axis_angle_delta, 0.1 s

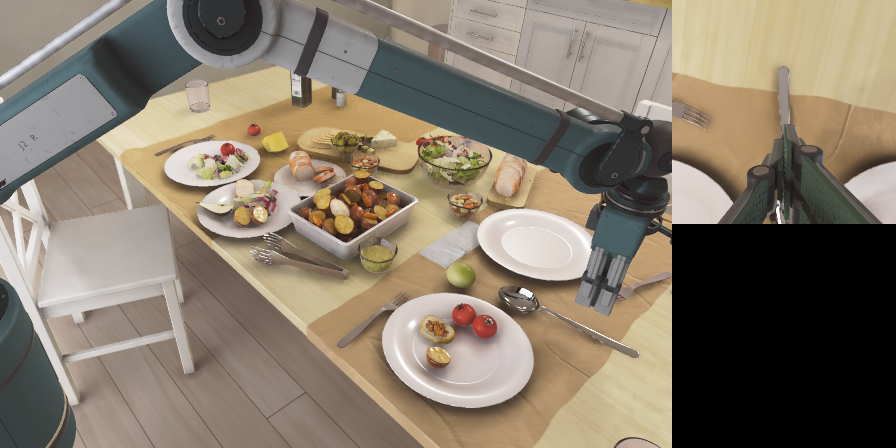R 681 -910 89, 0 0 -100, -99 14 0, 0. Camera -167 -861 756, 70 41 -58, 51 -86 0

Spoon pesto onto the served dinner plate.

position: 0.0 0.0 -1.3; gripper: 3.6
